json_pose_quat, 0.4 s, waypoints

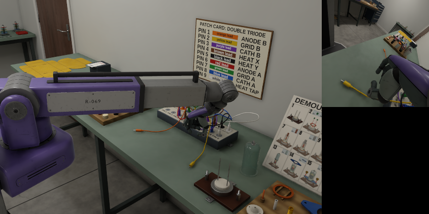R 569 -284 104, -8 -6 -99, -7 100 -6, 8, tips 17 29 104, 18 67 105, 6 36 87, -8 32 78, -18 32 70. Base. Camera -298 -803 708, 70 56 -43, 63 -78 1
{"arm": {"position": [0.569, -0.284, 0.104], "rotation": [0.043, 0.032, -0.998, 0.031], "gripper": 0.008, "thumb": [0.017, 0.029, 0.104], "index": [0.018, 0.067, 0.105], "middle": [0.006, 0.036, 0.087], "ring": [-0.008, 0.032, 0.078], "little": [-0.018, 0.032, 0.070]}, "base": [0.000, 0.000, 0.000]}

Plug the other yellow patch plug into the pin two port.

{"arm": {"position": [0.560, -0.312, 0.087], "rotation": [0.062, 0.006, -0.998, 0.027], "index": [0.017, 0.067, 0.105], "ring": [-0.008, 0.031, 0.077], "little": [-0.018, 0.032, 0.071]}}
